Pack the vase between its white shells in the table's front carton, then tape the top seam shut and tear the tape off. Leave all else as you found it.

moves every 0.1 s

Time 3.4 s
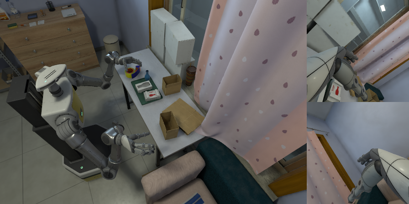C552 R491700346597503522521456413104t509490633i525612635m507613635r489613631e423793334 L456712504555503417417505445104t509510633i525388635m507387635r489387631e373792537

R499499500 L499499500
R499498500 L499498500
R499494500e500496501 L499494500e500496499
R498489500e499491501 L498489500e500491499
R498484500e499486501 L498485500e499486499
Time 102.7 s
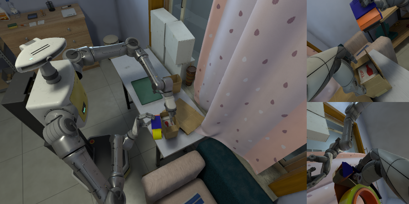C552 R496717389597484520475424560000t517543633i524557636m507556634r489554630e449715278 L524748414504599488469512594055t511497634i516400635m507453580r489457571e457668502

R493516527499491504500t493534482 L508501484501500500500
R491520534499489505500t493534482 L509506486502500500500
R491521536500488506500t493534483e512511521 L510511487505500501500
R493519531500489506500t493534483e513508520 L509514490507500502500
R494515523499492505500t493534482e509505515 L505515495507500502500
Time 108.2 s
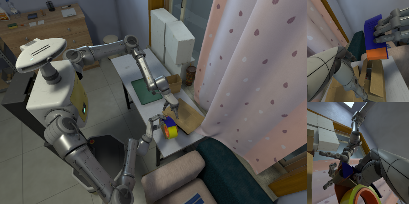C552 R513725393590493542465431563000t517543633i525556636m506556634r490554630e459703277 L525742416496597475420512559073t509510633i516388634m507453580r489457571e454667507

Rt493533483 L490500514489475505500
R499499500t493533483 L490499514489474505500
Rt493533483 L490499513489474505500
Rt493533483 L491500513490475505500
Rt493533483 L491500513490475505500
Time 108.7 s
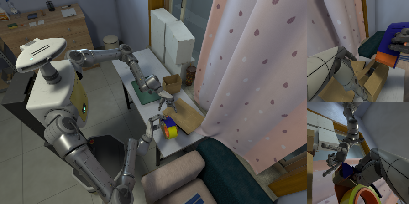C552 R513725393591493542465431563000t517543633i525556636m506556634r490554630e459703278 L520741422503590456402510514073t509510633i516388634m507453580r489457571e440691517

Rt493533483 L490499513490474505500
Rt493533483 L490500513490474505500e480531501
Rt493533483 L490503513489477504500
Rt493533483 L490506513488481503500
Rt493533483 L491515516486487501500
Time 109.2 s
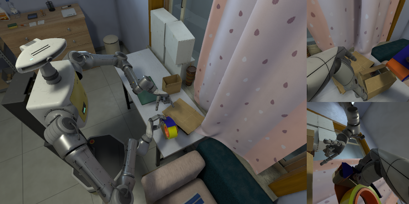C552 R513725393591493542465431563000t517543633i525556636m506556634r490554630e459704278 L516742428518579442404501472073t509510633i516388634m507453580r489457571e427708519

Rt493533483 L493524517485494497500
Rt493533483 L494531517484498495500
Rt493533483 L494534514483499495500
Rt493533483 L496535507485499495500
Rt493533483 L499535498487500495500
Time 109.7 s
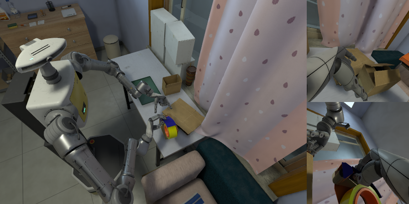C552 R513725393591493542465431563000t517543633i525556636m506556634r490554630e459704278 L514758433525559423405500469073t509510633i516388634m507453580r489457571e407727517

Rt493533483 L501535491489500496500
Rt493533483 L502532487490499497500
Rt493533483 L504522484493499498500
Rt493533483 L505512482496499499500
Rt493533483 L505504482e507508482
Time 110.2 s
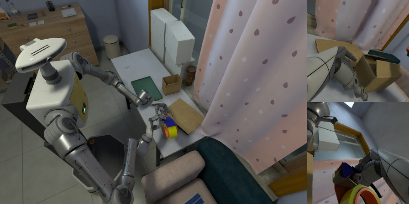C552 R513725393591493542465431563000t517543633i525556636m506556634r490554630e459704278 L517770425527547416405500469073t509510633i516388634m507453580r489457571e402741502

R499499501t493533483 L504501484t501497500i500505501
R500500508499500499500t494533483 L502499490t501493500i500509501
R501501517t494533483 L500499496i500508501
R501502527498500499500t494533483 L499499500500500499500t501494500i500506500
R502502533497500499500t494533483 L499499501t501493500i500499500
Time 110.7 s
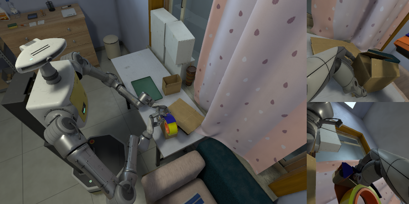C552 R514726401591493542465432565000t517543633i525556636m506556634r490554630e461707283 L518770421528547416405500469061t510502633i516397635m507453580r489457571e403742498

R502502535t494533483e514511528 Lt500497500i500501500
R502503535498500500500t494533483e514510529 Lt500485501i500517501m500500499r500500499
R502502530497500500500t494533483e512508525 Lt501470500i502535500m500500496r500500497
R501501523t494533483e509506520 Lt502455495i503547495
R499500513t494533483e505503512 Lt502455495m500500497r500500497
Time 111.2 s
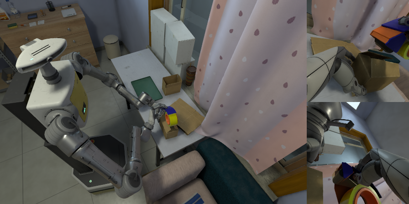C552 R516728416591494542465434567000t517543633i525556636m506556634r490554630e467712296 L518770421528547416405500469057t510499634i517399635m507453577r489456568e403742498

R499499504499500499500t494533483 Lt503454494m500500497r500500497
Rt494533483 Lt503454494m500500497r500500497
Rt494533483 Lt503455494m500500497r500500497
Rt494533483 Lt502455494m500500497r500499497
Rt494533483 Lt502455494m500500497r500499497
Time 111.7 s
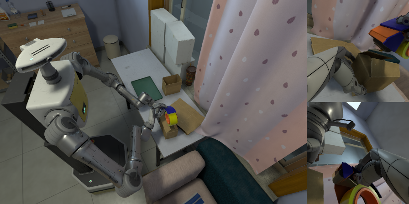C552 R516728417591493542464435567000t517543633i525556636m506556634r490554630e467713297 L518770421528547416405500469057t511498634i516399635m507453571r489456563e403742498

Rt494533483 Lt502455494m500500497
Rt494533483 L500499499t502455494m500499497r500499498
Rt494533483 Lt502455494
Rt494533483 Lt502455494r499498499
Rt494533483 Lt502455494
Rt494533484 Lt502455494
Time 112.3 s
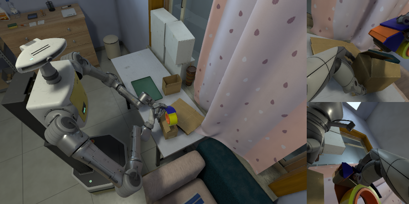C552 R516728417591493542464435567000t517543633i525556636m506556634r490554630e467712297 L518770421528547416405500469057t511499634i516399635m507452568r489453560e403742498

R500501500501500500500t494533484 Lt502455494
R501505499505501500500t494533483 Lt502455494
R501510498508503500500t494533483 Lt502455494
R501515497509503500500t494533483 Lt502455494
R500517498507502499500t494533483 Lt502455494
